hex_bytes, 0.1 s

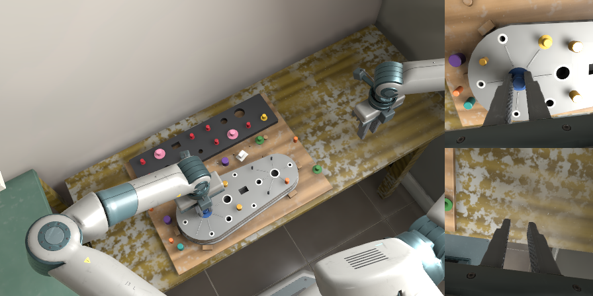R 332 1179 626, 0 100 0, 88 0 48, 28. L -144 1226 416, 0 100 0, 88 0 48, 19. Base. Camera 1292, -7 89 44, 100 8 0

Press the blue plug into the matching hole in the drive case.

800800800800800800C72800800800800800800FFF800800800
